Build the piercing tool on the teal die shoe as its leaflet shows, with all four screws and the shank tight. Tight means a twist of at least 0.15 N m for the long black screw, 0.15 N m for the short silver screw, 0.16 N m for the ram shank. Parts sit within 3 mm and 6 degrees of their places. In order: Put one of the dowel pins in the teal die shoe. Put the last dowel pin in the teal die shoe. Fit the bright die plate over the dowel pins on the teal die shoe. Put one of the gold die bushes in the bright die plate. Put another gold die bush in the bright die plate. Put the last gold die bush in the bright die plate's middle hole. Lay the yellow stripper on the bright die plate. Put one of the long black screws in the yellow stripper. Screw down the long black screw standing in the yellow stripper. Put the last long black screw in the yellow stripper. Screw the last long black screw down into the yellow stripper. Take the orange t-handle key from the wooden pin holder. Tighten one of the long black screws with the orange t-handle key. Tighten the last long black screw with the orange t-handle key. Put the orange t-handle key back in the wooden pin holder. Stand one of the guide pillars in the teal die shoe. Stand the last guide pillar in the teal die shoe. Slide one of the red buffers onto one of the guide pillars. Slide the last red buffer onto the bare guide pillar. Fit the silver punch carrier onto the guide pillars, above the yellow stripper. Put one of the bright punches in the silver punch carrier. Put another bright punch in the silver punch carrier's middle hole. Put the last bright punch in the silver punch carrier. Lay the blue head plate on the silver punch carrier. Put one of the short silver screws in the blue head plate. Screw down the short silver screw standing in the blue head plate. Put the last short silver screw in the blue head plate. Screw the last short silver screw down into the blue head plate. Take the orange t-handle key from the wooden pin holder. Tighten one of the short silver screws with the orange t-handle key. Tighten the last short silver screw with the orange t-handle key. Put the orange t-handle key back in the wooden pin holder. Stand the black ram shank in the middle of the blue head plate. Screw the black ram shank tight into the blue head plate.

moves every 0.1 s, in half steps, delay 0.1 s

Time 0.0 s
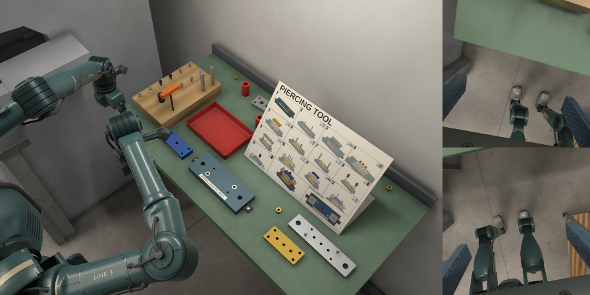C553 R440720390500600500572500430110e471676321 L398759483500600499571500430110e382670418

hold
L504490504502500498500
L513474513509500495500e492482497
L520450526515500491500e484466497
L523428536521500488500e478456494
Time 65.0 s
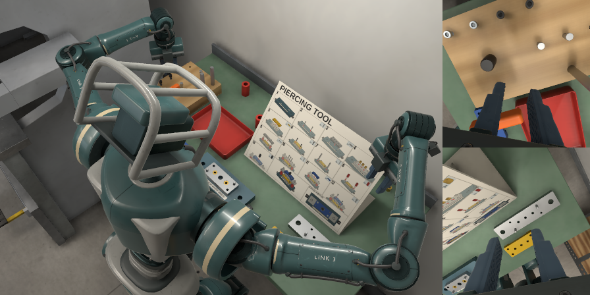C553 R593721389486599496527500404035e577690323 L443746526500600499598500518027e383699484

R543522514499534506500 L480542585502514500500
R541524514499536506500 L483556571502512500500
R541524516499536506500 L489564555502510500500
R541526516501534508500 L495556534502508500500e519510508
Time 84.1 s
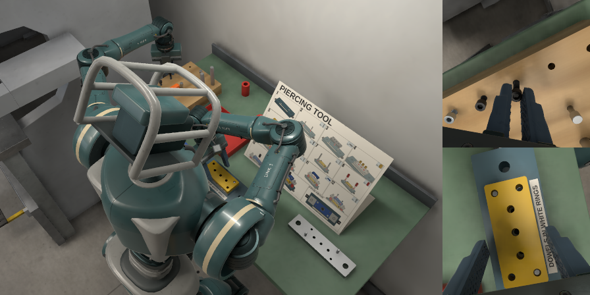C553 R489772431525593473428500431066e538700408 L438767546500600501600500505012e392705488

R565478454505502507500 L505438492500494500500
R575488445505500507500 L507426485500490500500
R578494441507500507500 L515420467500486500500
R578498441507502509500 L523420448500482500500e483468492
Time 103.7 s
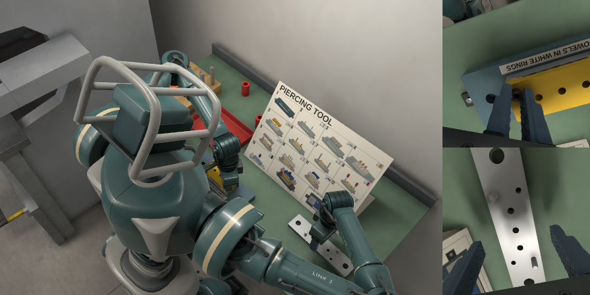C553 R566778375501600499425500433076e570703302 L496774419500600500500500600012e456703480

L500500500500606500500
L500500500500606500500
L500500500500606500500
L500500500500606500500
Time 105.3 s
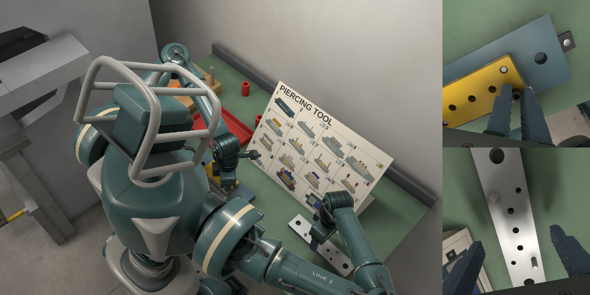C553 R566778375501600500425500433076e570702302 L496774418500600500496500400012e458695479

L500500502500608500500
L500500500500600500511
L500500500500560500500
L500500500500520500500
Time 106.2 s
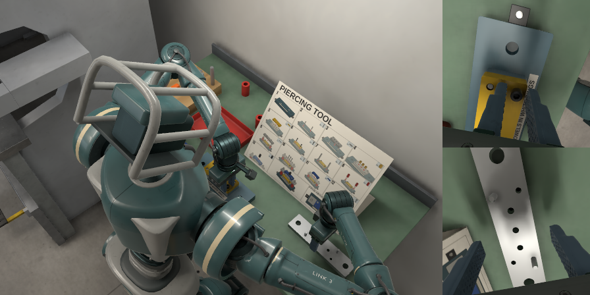C553 R566778375501600499425500433076e570703302 L496775419500600499437500422023e458694478

L498500500500396500500
L500500500500394500500
L500500500500392500500
L500500500500392500500
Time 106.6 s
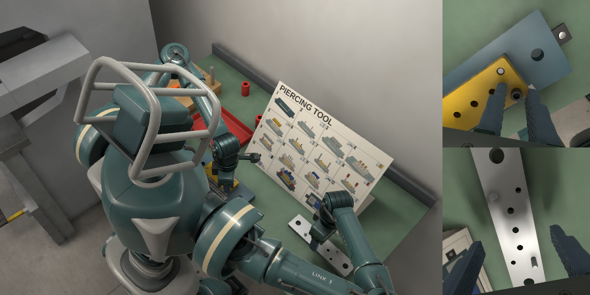C553 R566778375501600499425500433076e570703302 L496775419500600500513500401023e458696479

L500500500500394502500e502502498
L500500500500394502500
L500500500500392500500
L500502500500392500500
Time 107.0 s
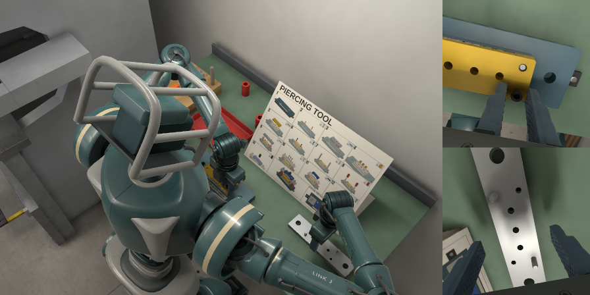C553 R566778375501600500425500433076e570703302 L496775419500600499582500442023e457697479

L500502500500394500500
L500500500500394500500
L500498500500394500500
L500500500500394500500e498502502
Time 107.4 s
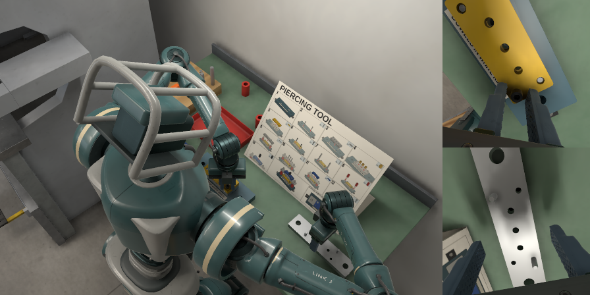C553 R566778375501600500425500433076e570703302 L496775419500600499598500520023e457699480

L500500500500392500500
L500500500500392502500
L500500500500394502500
L500500500502394500500
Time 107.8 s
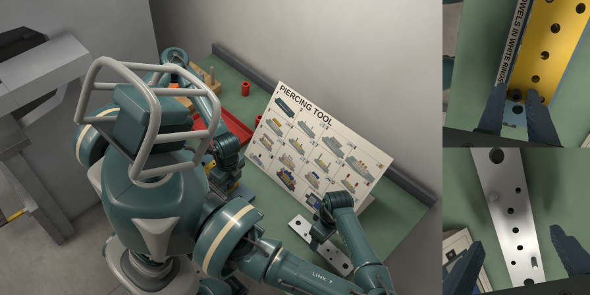C553 R566778375501600499425500433076e570703302 L496775419500600499552501585023e456701480

L500500500502394500500
L500500498500394500500e500506500
L500500500500392500500
L500500500500392500500
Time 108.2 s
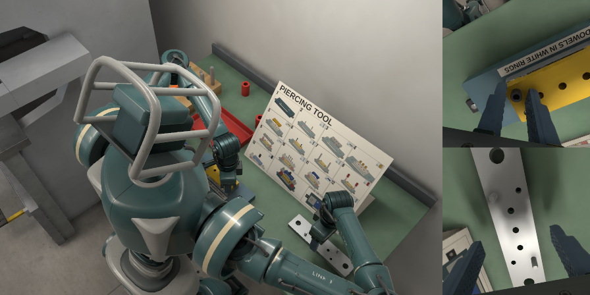C553 R566777375501600500425500433076e570703302 L496775418500600499483501599023e456702480

L500500500500394500500
L500500500500394500500
L500500500500394500500e498506502
L500500500500394502500
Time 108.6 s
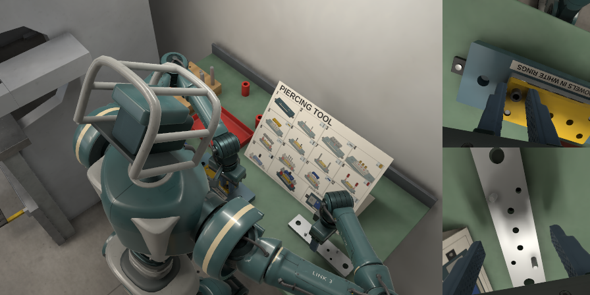C553 R566778375501600499425500433076e570703302 L496775419501600499411501546023e455705481

L500500500500394502500
L500500500502400500500
L500500500502438500500
L500500500500480500500
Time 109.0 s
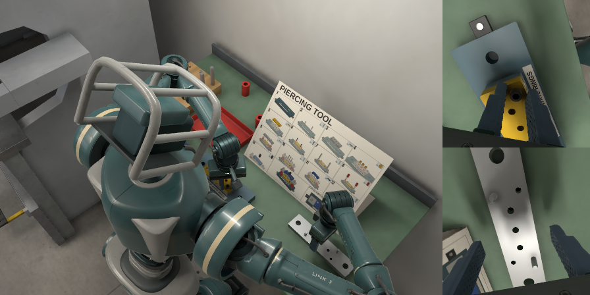C553 R566778375501600499425500433076e570703302 L496775419500600500402500480023e455708480

hold
L500502500500500500477
hold
L500500500
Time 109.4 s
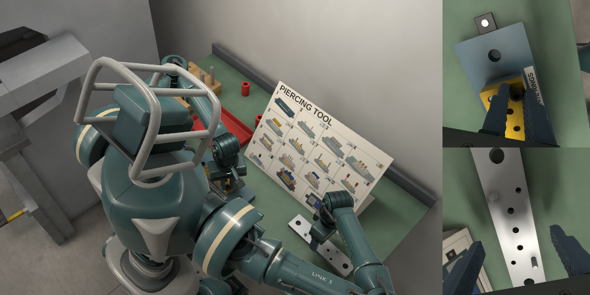C553 R566778375501600500425500433076e570703302 L496775419500600500402500479013e455708480

hold
hold
hold
L500500500500546500500
L500500500500592500500
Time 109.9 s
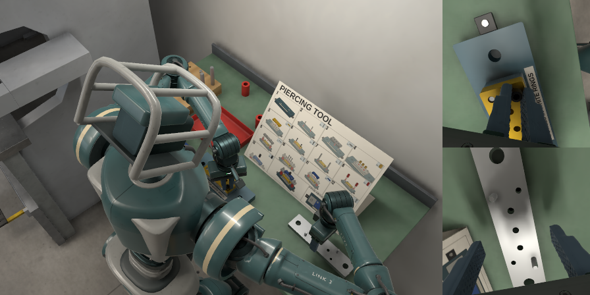C553 R566778375501600499425500433076e570703302 L496775419500600500400500493012e455708480

L500500500500606500500e502484500
L500500500500606500500
L500500500500606500500
L500500500500606500500
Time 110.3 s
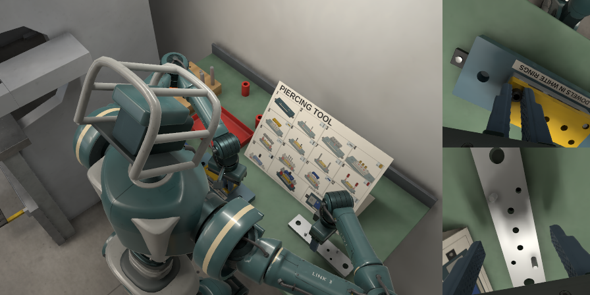C553 R566778375501600500425500433076e570703302 L496775419500600500427500568012e456705480

L498500500500606500500e502482498
L498500500500608500500
L498500500500608500500
L498500500500606500500
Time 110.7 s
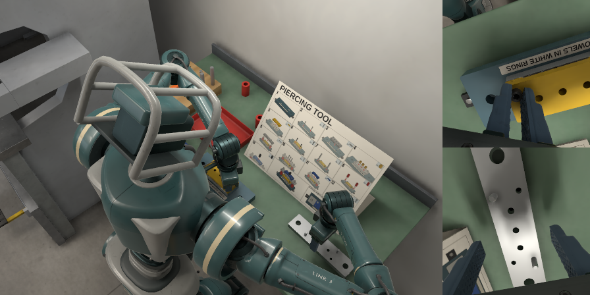C553 R566778375501600500425500433076e570703302 L496775418500600500500500600012e456702480

L498500500500606500500
L498500500500606500500
L498500500500606500500
L498500500500608500500e502486498
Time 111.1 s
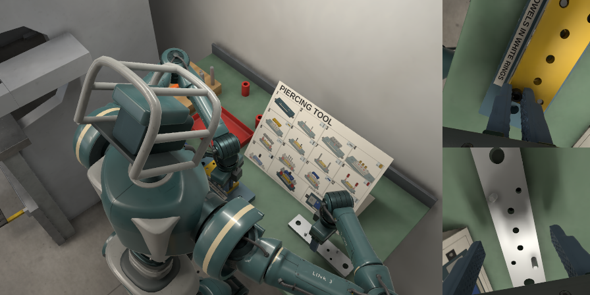C553 R566778375501600499425500433076e570703302 L496775418500600499573500569012e457700480

L498500500500608500500
L498500502500606500500
L500500502500606500500
L500500502500606500500
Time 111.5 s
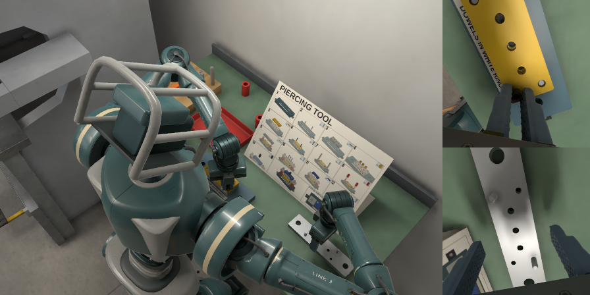C553 R566778375501600499425500433076e570703302 L496775418500600499600500493012e457698479

L500500502500606500500
L500500502500608500500e502486498
L500498502500608500500
L500498502502606500500
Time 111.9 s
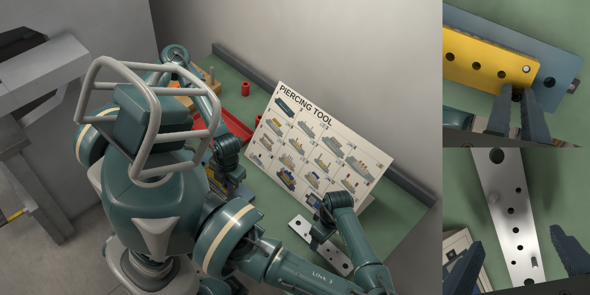C553 R566778375501600500425500433076e570702302 L496775418500600499563500422012e458696479

L500498502500606500500
L500498502500608500500
L500500502500606498500
L500500502500606498500
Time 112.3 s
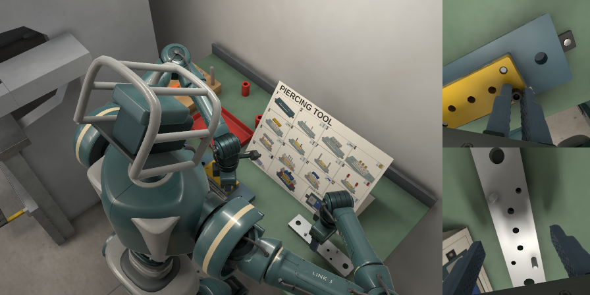C553 R566778375501600500425500433076e570702302 L496775418500600499486499401012e458695479

L500498502500608500500e502488496
L500498502502600500511
L500498502502560500500
L498500500500520500500
